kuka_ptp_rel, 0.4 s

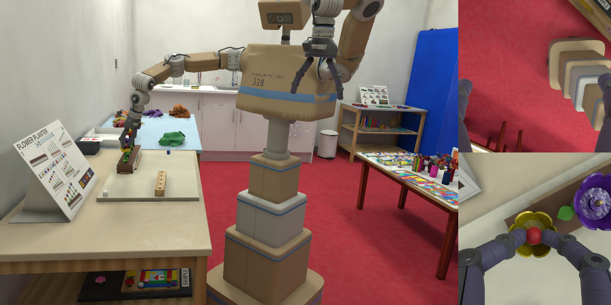R joints 85 34 -115 50 -65 -6 -89, 500 -491 143, 12 -32 -94, -94 -34 -1, 12, tips 0 -16 145, 0 13 146. L joints 145 26 -145 75 -83 51 -152, 417 380 474, 0 0 -100, 0 -100 0, 126, tips 0 75 146, 0 -74 147. Torso joints 588. Base. Camera 1336 860 562, -73 -63 -27, -67 74 5

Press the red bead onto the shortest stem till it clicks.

R: PTP_REL {A1 0.46, A2 0.30, A3 0.13, A4 0.69, A5 -0.45, A6 -0.18, A7 0.21}
R: GRIP(20.1)
R: SET_thumb({thumb_x 0.0, thumb_y -19.2, thumb_z 6.6})
R: SET_index({index_x 0.0, index_y 25.4, index_z 11.1})
L: PTP_REL {A1 0.06, A2 0.07, A3 0.05, A4 0.12, A5 0.00, A6 -0.06, A7 0.06}
